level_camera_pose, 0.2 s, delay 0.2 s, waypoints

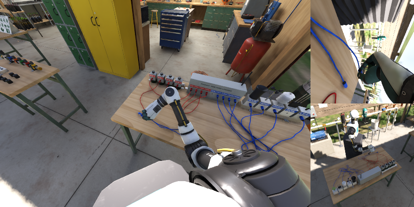R -65 561 386, -67 69 27, -37 0 -93, 2, tips 15 35 124, 16 59 126, 7 45 63, -10 42 57, -22 41 51. Base. Head -22 48. Camera 635, 0 75 66, 100 0 0
R484640347433569527463500407002t500500500i500500500m500500500r500500500l500500500 B500500500 E500500

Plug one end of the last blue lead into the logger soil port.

R484640347434569528462500408000t501508498i501492497m500499501r500499500 B445446500
